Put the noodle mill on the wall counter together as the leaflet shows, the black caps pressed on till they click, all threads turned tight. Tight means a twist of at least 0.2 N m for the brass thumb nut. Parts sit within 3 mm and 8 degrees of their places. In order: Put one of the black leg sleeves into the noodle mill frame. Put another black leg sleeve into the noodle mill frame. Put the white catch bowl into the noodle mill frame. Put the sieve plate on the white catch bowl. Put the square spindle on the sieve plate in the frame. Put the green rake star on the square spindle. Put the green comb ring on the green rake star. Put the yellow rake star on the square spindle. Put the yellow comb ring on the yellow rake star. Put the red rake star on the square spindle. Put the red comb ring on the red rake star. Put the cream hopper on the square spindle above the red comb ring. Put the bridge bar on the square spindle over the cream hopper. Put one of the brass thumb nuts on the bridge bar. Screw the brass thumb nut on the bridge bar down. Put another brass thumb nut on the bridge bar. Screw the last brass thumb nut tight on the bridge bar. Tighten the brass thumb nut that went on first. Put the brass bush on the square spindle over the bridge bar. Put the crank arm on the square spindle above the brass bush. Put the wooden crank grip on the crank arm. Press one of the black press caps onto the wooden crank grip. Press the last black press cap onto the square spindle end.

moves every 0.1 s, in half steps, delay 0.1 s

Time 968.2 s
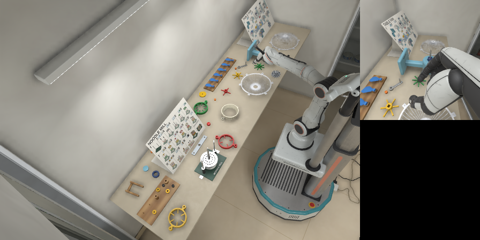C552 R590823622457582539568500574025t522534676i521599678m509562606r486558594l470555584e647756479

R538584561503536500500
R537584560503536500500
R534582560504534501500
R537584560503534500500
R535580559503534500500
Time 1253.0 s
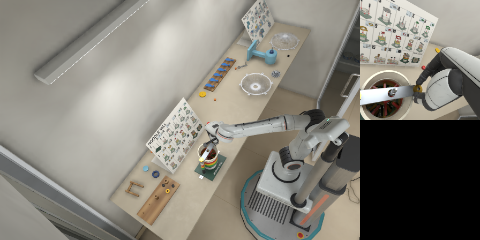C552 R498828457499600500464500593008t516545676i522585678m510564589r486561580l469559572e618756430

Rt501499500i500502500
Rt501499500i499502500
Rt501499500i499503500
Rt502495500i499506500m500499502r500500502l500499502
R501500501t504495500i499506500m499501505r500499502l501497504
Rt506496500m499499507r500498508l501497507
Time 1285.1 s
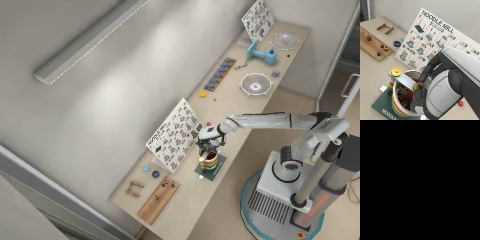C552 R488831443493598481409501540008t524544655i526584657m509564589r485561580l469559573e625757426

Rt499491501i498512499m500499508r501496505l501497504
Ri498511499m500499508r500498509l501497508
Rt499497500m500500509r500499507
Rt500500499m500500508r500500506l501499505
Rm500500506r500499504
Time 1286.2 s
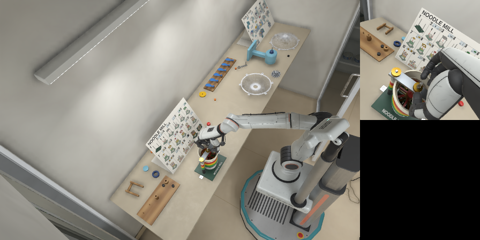C552 R488831443493598481409501540023t524535655i524598656m509562605r486557594l470555584e625757426

R503470500t500501500
R501450501t500503499i500498499m500500499r500500499
R500442500t500501500i500499500m499500500r500500499
R500450500t500502499i500498500m500500499
R501466501t500499500i500500501m500500501r500500501
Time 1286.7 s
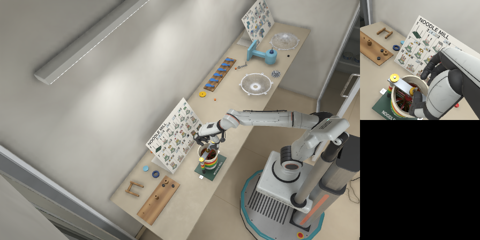C552 R489820443492598481409501541021t524537655i524597656m509562605r486557593l470555584e626758426

R501482501
hold
hold
hold
B500499500
B500493500
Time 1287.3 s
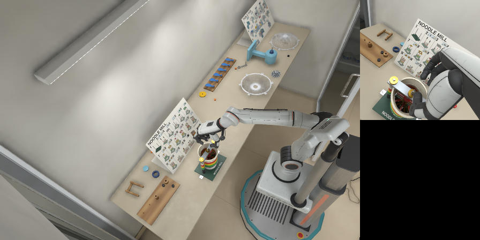C552 R489817443493598481409501540022t524536654i524597657m509562606r486557594l470555584e626758426

B499480500
R503498506 B498466500
B498454500
B498446500
B497441500
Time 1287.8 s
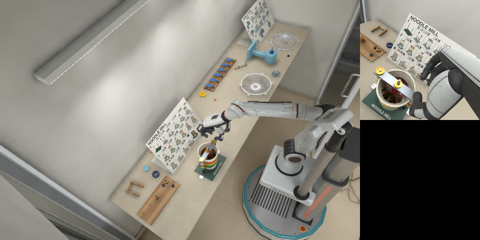C552 R497817457493598481409501540022t524536654i524597657m509562606r486557594l470555584e633758437

B497439500
B497440500
B498446500
B498456500
B498468500
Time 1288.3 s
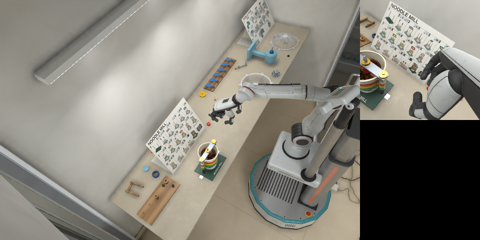C552 R515817484493598481409501540022t524536654i524597657m509562606r486557594l470555584e651758464

B499480500
hold
hold
hold
hold
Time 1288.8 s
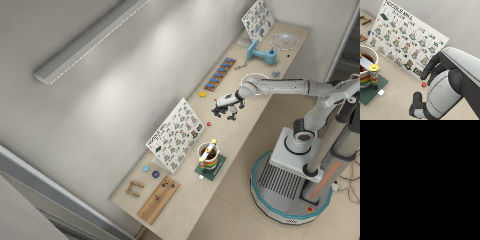C552 R518817489493598481409501540022t524536654i524597657m509562606r486557594l470555584e656758472

hold
R506504517500504500500
R512508534501508499500
R518514553501512499500
R524520570504514498500
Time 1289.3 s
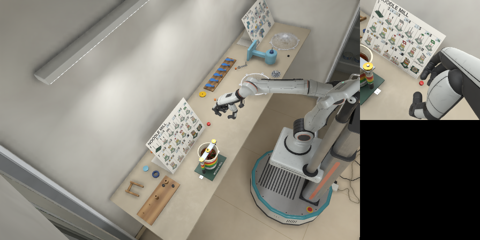C552 R520819494493598482410502544022t524536654i524597657m509562606r486557594l470555584e656758471

R529524586506518497500
R531526595506522497500
R532528600507522496500
R533530598507522496500
R533530598507522496500
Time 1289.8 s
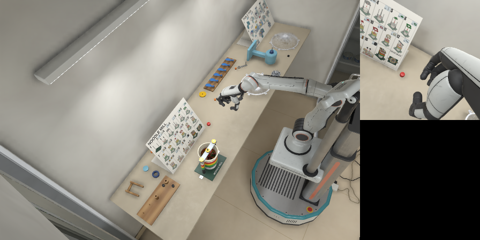C552 R527826519492599486420502559022t524536654i524597657m509562606r486557594l470555584e655758468

R532528597507522496500
R532528597507522496500
R532528597506522494500
R531528598507520493500
R532530600508522494500
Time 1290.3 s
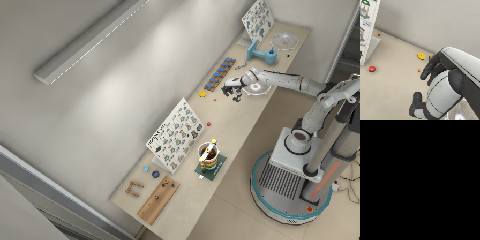C552 R535834545494599491433502574022t524536654i524597657m509562606r486557594l470555584e648757469

R532528600507522496500
R532528597506522494500
R529528597506522494500
R531528598507522493500
R531528595507520493500
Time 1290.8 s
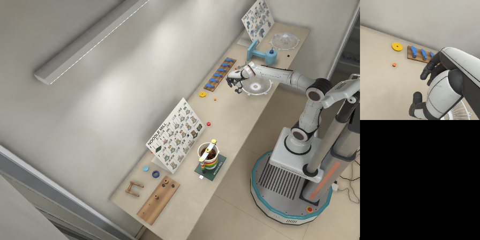C552 R543842572497600495450503586022t524536654i524597657m509562606r486557594l470555584e637756477

R531528595506522494500
R531528598506522494500
R529526597506520494500
R531528598506522494500
R529528597507522493500
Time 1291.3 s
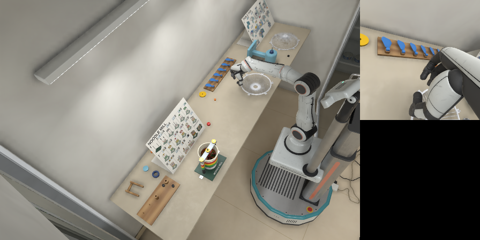C552 R551849599502600497468503595022t524536654i524597657m509562606r486557594l470555584e627758491

R531528598507522493500
R529526597506522494500
R529526597506520494500
R531528598506520494500
R529528597504522493500
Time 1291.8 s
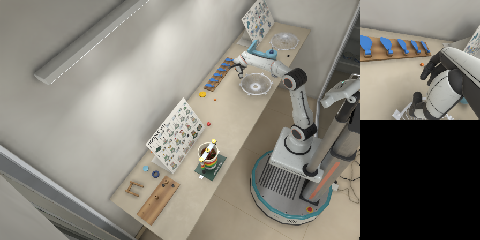C552 R559857626507600499488502599022t524536654i524597657m509562606r486557594l470555584e617765509

R529526597504522493500
R529526597504522493500
R531528595503520494500
R526526589503518494500
R523520577506516494500
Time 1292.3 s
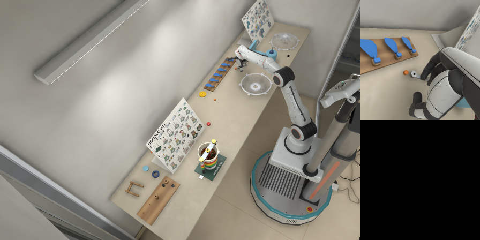C552 R567865653512599496508503600022t524536654i524597657m509562606r486557594l470555584e610780530

R515514556504512496500
R511508535503508497500
R506502517
R502498504
R499496499503500500500
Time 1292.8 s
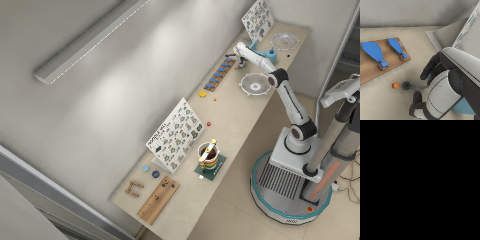C552 R570868664515599496516501599022t524536654i524597657m509562606r486557594l470555584e606793541

hold
hold
hold
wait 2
R500496494
hold
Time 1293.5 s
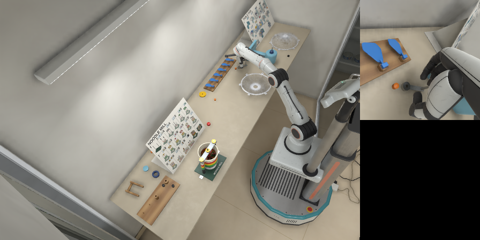C552 R570868664515599497516500599022t524536654i524597657m509562606r486557594l470555584e606793541

hold
hold
R494508497
R487520499
R482532499
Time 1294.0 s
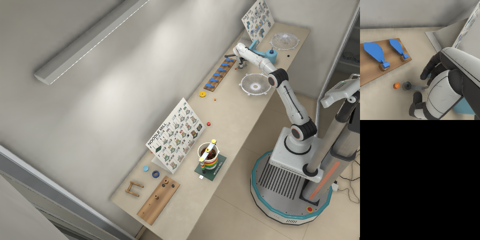C552 R569869664515599497516500599022t524536654i524597657m509562606r486557594l470555584e606793541

R480534500
R486530500
R493520499
R497508497
R500502497
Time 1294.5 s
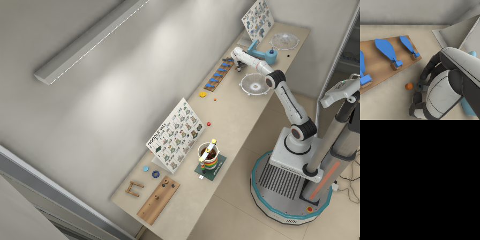C552 R565877664515599497516500599022t524536654i524596656m509562606r486557594l470555584e603797542

hold
Rt500503500i500497500
Rt501505500i501495500
hold
Rt500503500i500495500
Ri500496500
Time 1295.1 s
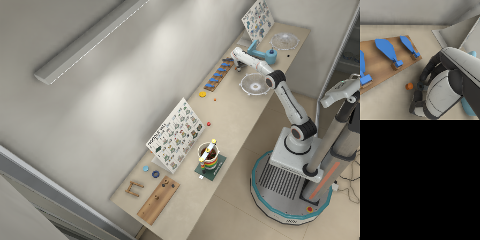C552 R565877664515599497516500599015t525541654i525592656m509562606r486557594l470555584e603797542

Rt500502500i500496500
Rt500502500i500496500
Rt500503500i500496501
Rt500504500i500496501
Rt500504500i501496501
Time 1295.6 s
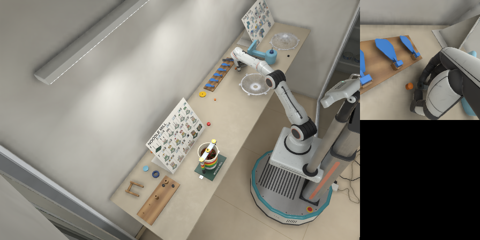C552 R565877664515599497516500599009t524544655i525587656m509562606r486557594l470555584e603797542

Rt500500499i500499499m500500499r500500499
Rt501503498i501496498m500500497r500500497l500500498
Rt501506497i501494497m500499495r500500496l501500496
Rm500500495r500500496l501501496
Rt501508498i501493498m500500495r500500496l501501496
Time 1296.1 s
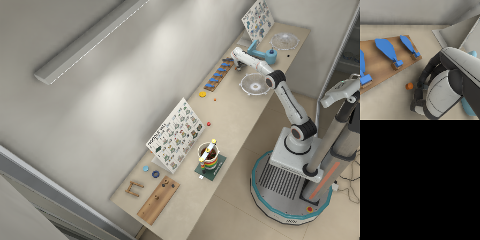C552 R565877664515599497516500599007t525545654i526585656m509562602r486557591l470556581e603797542

Rm500500496r500500496l501501496
Rm500500496r500501496
Rm500500496r500501496l500501497
Rm500500496r500501496l500501497
R500496497m500500496r499501496l500501497
